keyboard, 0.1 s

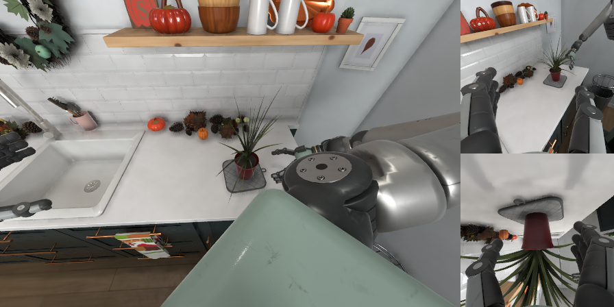R 196 513 408, -82 57 11, -12 1 -99, 118, tips 0 -69 145, 23 67 147, 0 67 147, -23 68 147. L -371 230 161, 69 16 70, 66 26 -71, 126, tips 0 76 145, 23 -74 147, 0 -74 147, -23 -74 147. Camera 1526, 0 74 68, 100 0 0

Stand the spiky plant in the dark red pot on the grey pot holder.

esc
